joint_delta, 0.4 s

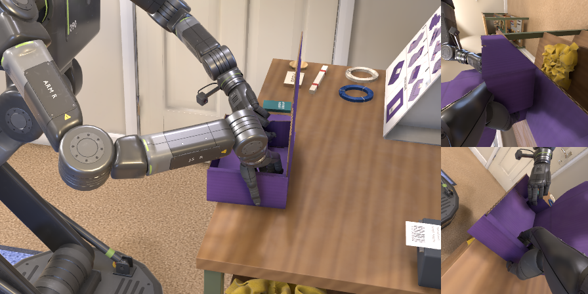R joints 50 33 -53 81 78 -67 -66, 526 -136 784, 19 -5 -98, -4 100 -6, 25, tips 15 33 124, 21 75 125, 4 71 125, -13 67 122, -28 61 110. L joints 33 45 -60 107 26 -27 -42, 512 114 793, 80 4 -60, -2 100 3, 0, tips 11 -40 123, 22 -52 125, 6 -51 124, -10 -43 56, -22 -41 52. Torso joints 290. Base. Camera 705 -1428 1662, -17 85 -50, 98 21 2

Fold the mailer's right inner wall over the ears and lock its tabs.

R499499509483522494479492t501509498i500497499m500498499r500500500l500505500 L485495502484479516497500t508469484i498515493m499513493r500500500l500500500 B500500500
